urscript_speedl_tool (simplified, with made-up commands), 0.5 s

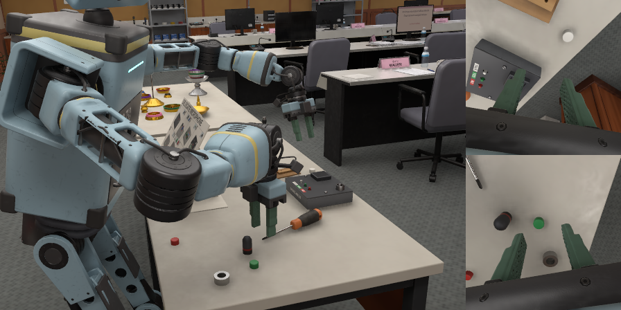R 50 500 940, 0 100 1, 56 1 -83, 47. L 229 463 1510, 19 95 -26, 82 0 57, 46. Base. Camera 608, -1 33 94, 100 4 0

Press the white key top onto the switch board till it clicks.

right: speedl(in_tool([-0.001, 0.000, 0.000, 0.00, 0.00, 0.00]), a=5)
right: rq_move(147)
left: speedl(in_tool([0.063, 0.088, 0.072, -0.23, -0.10, -0.63]), a=5)
left: rq_move(149)
set_base([0.000, 0.000, 0.000])
